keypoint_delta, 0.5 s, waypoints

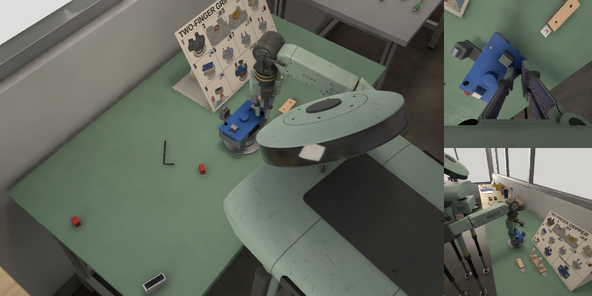R 124 1052 928, 0 100 0, 100 0 6, 13. Base. Camera 1173, 0 80 60, 100 0 0

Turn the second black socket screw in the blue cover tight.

R500500500507500492492500506 B500500500
